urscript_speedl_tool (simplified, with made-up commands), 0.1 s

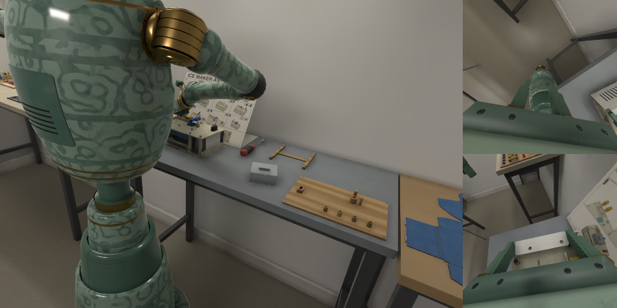R -254 363 1151, -63 64 44, 57 0 82, 101. L -547 309 1149, 0 100 0, 99 0 12, 38. Base. Camera 1332, 3 42 91, 100 -7 0

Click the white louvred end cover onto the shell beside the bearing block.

right: speedl(in_tool([-0.038, -0.001, 0.034, 0.00, 0.00, 0.00]), a=5)
right: rq_move(44)
left: speedl(in_tool([0.000, 0.000, 0.000, 0.00, 0.00, 0.00]), a=5)
left: rq_move(167)
set_base([0.000, 0.000, 0.00])
